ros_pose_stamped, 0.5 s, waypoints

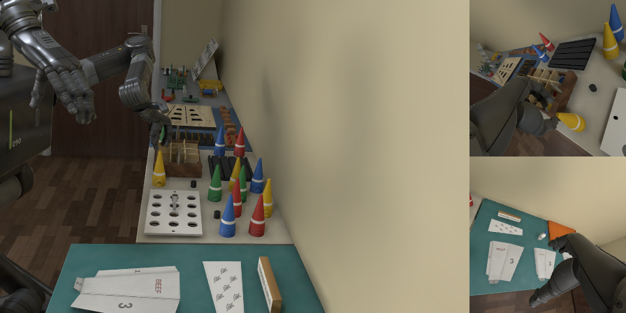R 401 -322 434, 0 0 -100, 99 -15 0, 96, tips 15 -12 123, 21 106 124, 4 106 125, -13 107 122, -28 104 102. L 387 288 145, 2 5 -100, -36 -93 -5, 27, tips 15 -26 124, 24 -67 126, 7 -68 126, -10 -40 66, -21 -39 59. Base. Camera 819 -1018 680, -12 92 -38, 98 17 10
right_pose: {position: {x: 0.4012, y: -0.3220, z: 0.4340}, orientation: {x: -0.759, y: -0.652, z: -0.001, w: 0.001}}
right_gripper: {position: 0.0960}
right_thumb: {thumb_x: 0.0150, thumb_y: -0.0120, thumb_z: 0.1231}
right_index: {index_x: 0.0211, index_y: 0.1056, index_z: 0.1242}
right_middle: {middle_x: 0.0039, middle_y: 0.1063, middle_z: 0.1253}
right_ring: {ring_x: -0.0125, ring_y: 0.1067, ring_z: 0.1216}
right_little: {little_x: -0.0281, little_y: 0.1044, little_z: 0.1022}
left_pose: {position: {x: 0.3873, y: 0.2877, z: 0.1454}, orientation: {x: -0.983, y: 0.182, z: -0.004, w: 0.027}}
left_gripper: {position: 0.0267}
left_thumb: {thumb_x: 0.0152, thumb_y: -0.0259, thumb_z: 0.1245}
left_index: {index_x: 0.0239, index_y: -0.0674, index_z: 0.1257}
left_middle: {middle_x: 0.0065, middle_y: -0.0678, middle_z: 0.1258}
left_ring: {ring_x: -0.0099, ring_y: -0.0402, ring_z: 0.0660}
left_little: {little_x: -0.0215, little_y: -0.0393, little_z: 0.0594}
base: {forward: 0.0000, left: 0.0000, turn_left: 0.000}

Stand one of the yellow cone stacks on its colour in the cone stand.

right_pose: {position: {x: 0.4010, y: -0.3217, z: 0.4342}, orientation: {x: -0.758, y: -0.652, z: -0.001, w: 0.001}}
left_pose: {position: {x: 0.3906, y: 0.2772, z: 0.1445}, orientation: {x: -0.983, y: 0.180, z: -0.005, w: 0.025}}
left_gripper: {position: 0.0261}
left_thumb: {thumb_x: 0.0152, thumb_y: -0.0257, thumb_z: 0.1245}
left_index: {index_x: 0.0231, index_y: -0.0681, index_z: 0.1257}
left_middle: {middle_x: 0.0065, middle_y: -0.0677, middle_z: 0.1259}
left_ring: {ring_x: -0.0099, ring_y: -0.0402, ring_z: 0.0658}
left_little: {little_x: -0.0209, little_y: -0.0394, little_z: 0.0589}
base: {forward: 0.0000, left: -0.0004, turn_left: 0.000}
